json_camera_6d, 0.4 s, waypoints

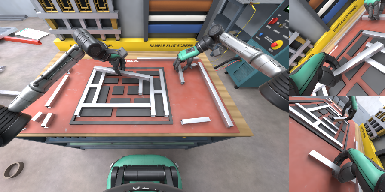R 219 -160 585, 0 56 83, -100 -5 3, 15, tips 15 32 124, 24 62 125, 7 62 125, -10 42 56, -22 42 51. L -126 -131 506, 0 56 83, -28 80 -54, 16, tips 15 -32 124, 24 -62 125, 6 -63 125, -10 -43 55, -22 -42 50. Base. Head 0 41. Camera 427, 0 -56 -83
{"right": {"position": [0.219, -0.160, 0.585], "rotation": [-0.062, 0.830, -0.555, -0.998, -0.054, 0.031], "gripper": 0.015, "thumb": [0.015, 0.032, 0.124], "index": [0.024, 0.062, 0.125], "middle": [0.007, 0.062, 0.125], "ring": [-0.010, 0.042, 0.056], "little": [-0.022, 0.042, 0.051]}, "left": {"position": [-0.126, -0.131, 0.506], "rotation": [0.959, 0.232, -0.161, -0.282, 0.796, -0.535], "gripper": 0.016, "thumb": [0.015, -0.032, 0.124], "index": [0.024, -0.062, 0.125], "middle": [0.006, -0.063, 0.125], "ring": [-0.010, -0.043, 0.055], "little": [-0.022, -0.042, 0.050]}, "base": [0.000, 0.000, 0.000], "head": [-0.001, 0.718]}

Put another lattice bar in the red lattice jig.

{"right": {"position": [0.219, -0.160, 0.585], "rotation": [-0.062, 0.830, -0.555, -0.998, -0.054, 0.031], "gripper": 0.000, "thumb": [0.016, 0.044, 0.120], "index": [0.023, 0.056, 0.123], "middle": [0.006, 0.056, 0.123], "ring": [-0.010, 0.042, 0.056], "little": [-0.021, 0.041, 0.052]}, "left": {"position": [-0.074, -0.142, 0.531], "rotation": [1.000, 0.012, -0.014, -0.017, 0.831, -0.556], "gripper": 0.001, "thumb": [0.016, -0.041, 0.121], "index": [0.023, -0.058, 0.123], "middle": [0.006, -0.058, 0.123], "ring": [-0.010, -0.044, 0.055], "little": [-0.021, -0.042, 0.051]}, "base": [0.000, 0.000, 0.000], "head": [0.000, 0.717]}
